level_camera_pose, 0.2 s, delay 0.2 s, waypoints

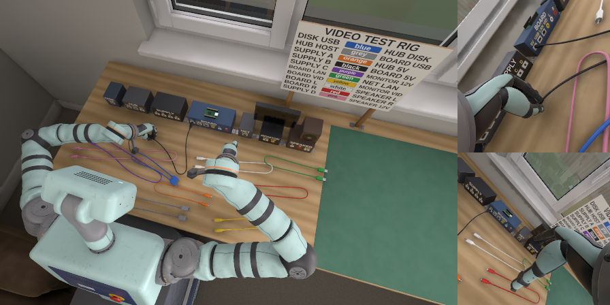R -11 737 271, 0 100 0, 26 0 96, 81, tips 13 -10 103, 18 89 104, 3 90 105. L -343 1007 484, 0 100 0, -64 0 -77, 5, tips 13 -30 105, 19 -47 105, 5 -48 106. Base. Camera 1792, -1 93 38, 100 1 0
R497684318500600500526500596081t500500500i500500500m500500500 L414752371500600500436500423005t500500500i500500500m500500500 B500500500

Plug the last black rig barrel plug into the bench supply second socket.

L417742374500600501411501454000t502480492i498509496m499509496
